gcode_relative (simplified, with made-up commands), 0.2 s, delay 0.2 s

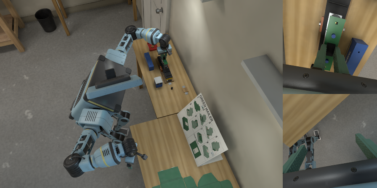R 349 -421 270, 0 0 -100, 0 -100 0, 110. L 407 489 139, 1 0 -100, -89 -45 -1, 17. Base. Camera 535 -773 1645, -14 50 -86, 98 20 -4

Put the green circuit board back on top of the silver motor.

T2 G91 G1 X-0.2 Y0.8 Z-7.1 A0.0 B0.0 C0.0 S0.1
